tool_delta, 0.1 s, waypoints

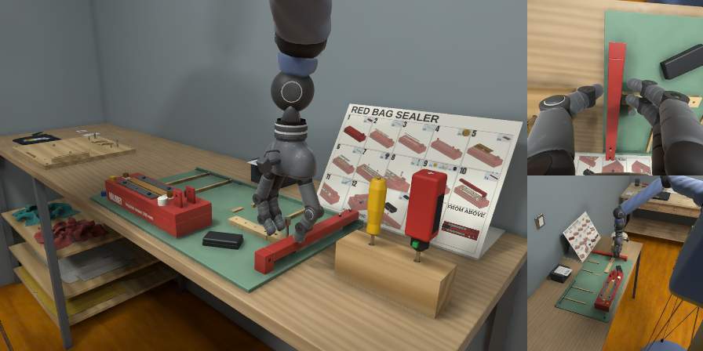R 46 330 705, -2 100 -2, -71 0 70, 39, tips 0 -31 177, 15 30 178, -15 30 178. Camera 406, 0 30 95, 100 0 0

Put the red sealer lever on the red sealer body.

R498501523499499499500t500500500i500500500m500500500
